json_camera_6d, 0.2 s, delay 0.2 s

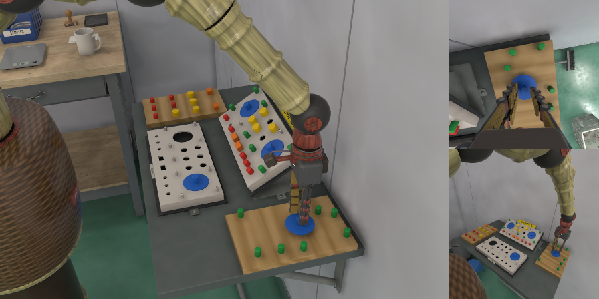R 185 150 1092, 4 80 59, 10 59 -80, 30. Base. Camera 848, -4 -80 -60
{"arm": {"position": [0.185, 0.150, 1.092], "rotation": [0.995, -0.086, 0.057, 0.097, 0.589, -0.802], "gripper": 0.030}, "base": [0.000, 0.000, 0.000]}

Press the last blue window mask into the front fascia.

{"arm": {"position": [0.185, 0.164, 1.103], "rotation": [0.995, -0.086, 0.057, 0.097, 0.589, -0.803], "gripper": 0.030}, "base": [0.000, 0.000, 0.000]}
